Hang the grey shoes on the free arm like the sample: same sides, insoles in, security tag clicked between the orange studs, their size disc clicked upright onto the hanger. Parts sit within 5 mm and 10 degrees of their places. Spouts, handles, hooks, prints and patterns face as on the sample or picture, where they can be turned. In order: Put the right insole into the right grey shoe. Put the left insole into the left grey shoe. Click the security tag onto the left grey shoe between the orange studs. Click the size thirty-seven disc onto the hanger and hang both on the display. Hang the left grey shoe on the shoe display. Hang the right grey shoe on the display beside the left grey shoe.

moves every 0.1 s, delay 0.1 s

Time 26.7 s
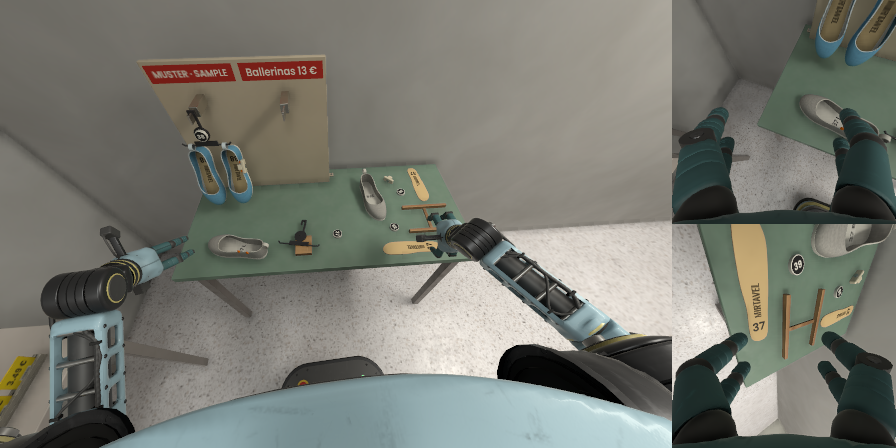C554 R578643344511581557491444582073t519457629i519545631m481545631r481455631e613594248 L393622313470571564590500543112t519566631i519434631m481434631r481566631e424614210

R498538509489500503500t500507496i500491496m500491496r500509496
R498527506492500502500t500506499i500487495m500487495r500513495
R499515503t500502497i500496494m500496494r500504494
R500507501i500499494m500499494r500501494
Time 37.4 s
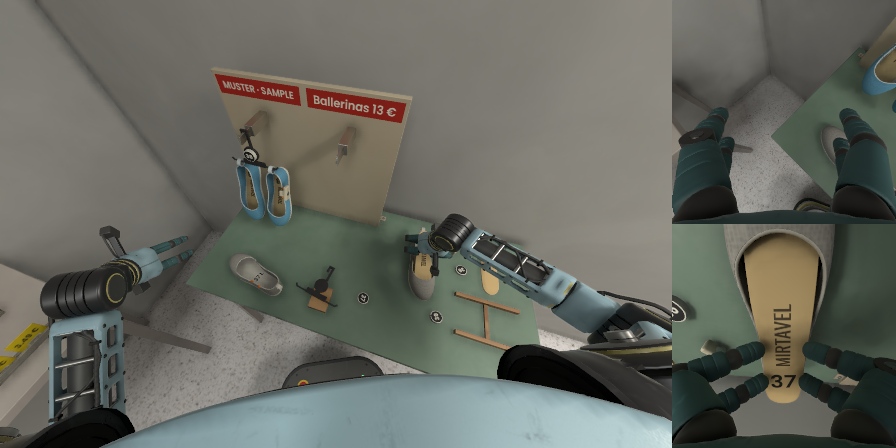C554 R572659340506594532401501515032t519476609i519524609m481522609r481477609e613590262 L393622313470571564590500543112t519566631i519434631m481434631r481566631e424614210

R499503495
hold
hold
hold
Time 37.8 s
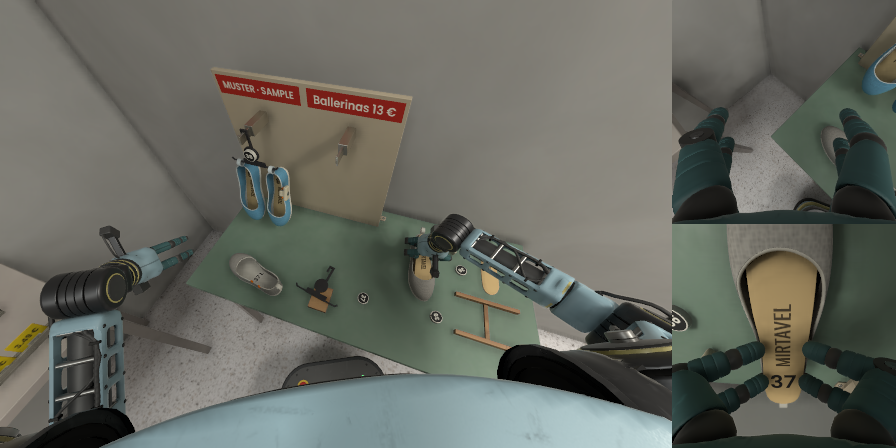C554 R571660338505596529401501515032t519476609i519524609m481522609r481477609e613591263 L393622313470571564590500543112t519566631i519434631m481434631r481566631e424614210

hold
Rt500503499i500496498m500495497r500505497
Rt500499500i500500499m500499500r500499500
Rt500498501i500502501m500502501r500498501
Rt500497502i500503502m500504501r500497502
Rt500492507i500508507m500510507r500491507
Rr500492506
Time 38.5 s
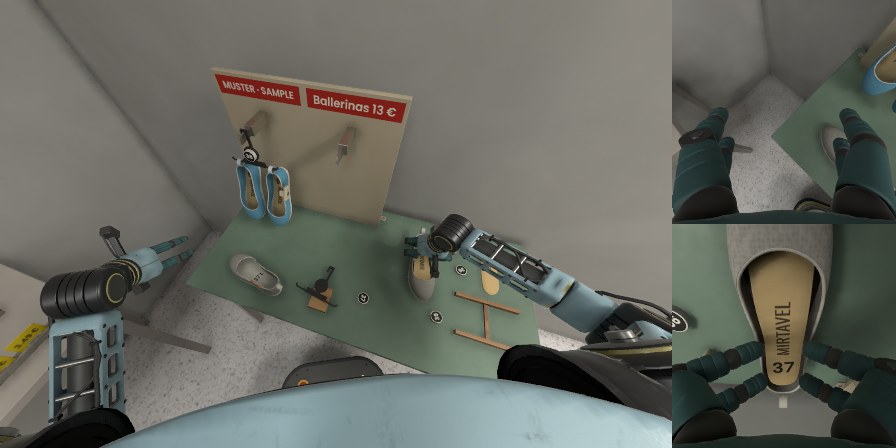C554 R571660338505596529401501515035t519474610i519525610m481523609r481475610e613591263 L393622313470571564590500543112t519566631i519434631m481434631r481566631e424614210

hold
Rt500499501
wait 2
R500495498
R500488496
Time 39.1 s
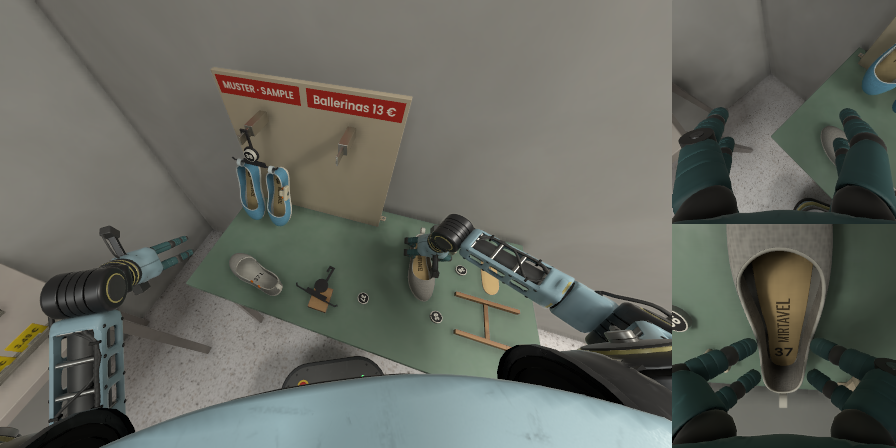C554 R571660338505596529401501515048t519468616i519532616m481532616r481468616e613591263 L393622313470571564590500543112t519566631i519434631m481434631r481566631e424614210

R506480493502501499500
R517475490505501497500
R532475489508502495500
R547481490511503493500
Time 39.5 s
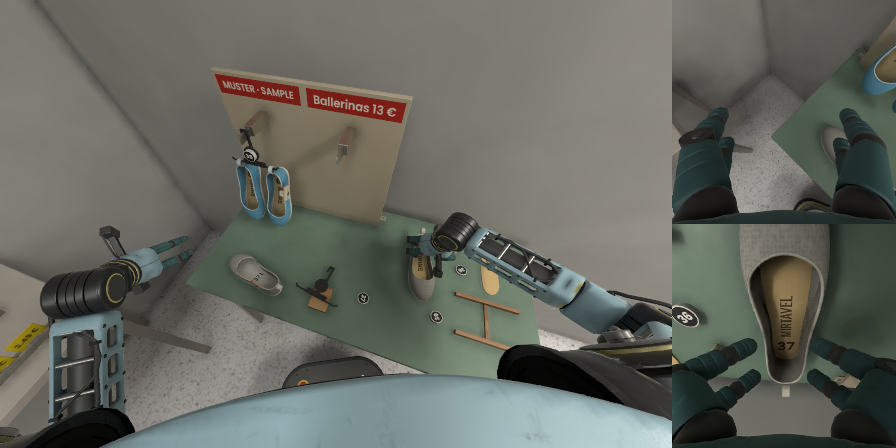C554 R573656337506595530401501516048t519468616i519532616m481532616r481468616e616587261 L393622313470571564590500543112t519566631i519434631m481434631r481566631e424614210

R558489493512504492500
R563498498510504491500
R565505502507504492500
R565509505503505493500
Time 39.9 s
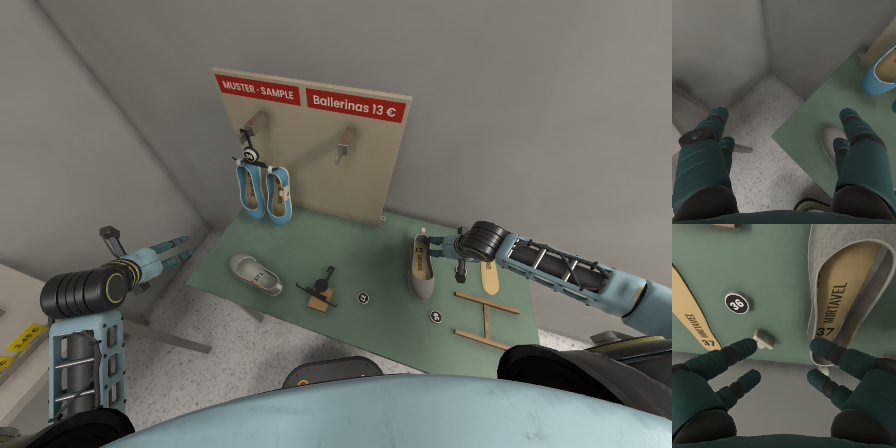C554 R589651335515590541402507520048t519468616i519532616m481532616r481468616e624572257 L393622313470571564590500543112t519566631i519434631m481434631r481566631e424614210

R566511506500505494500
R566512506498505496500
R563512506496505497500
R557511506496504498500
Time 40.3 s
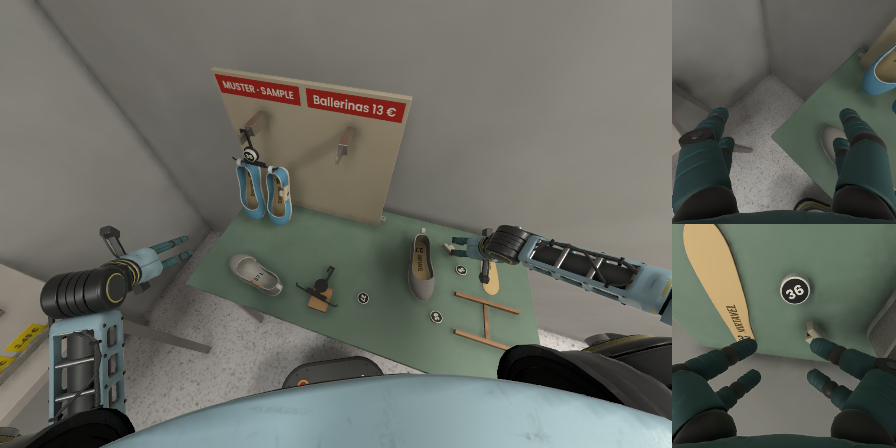C554 R610655337522588542404512525048t519468616i519532616m481532616r481468616e626564257 L393622313470571564590500543112t519566631i519434631m481434631r481566631e424614210

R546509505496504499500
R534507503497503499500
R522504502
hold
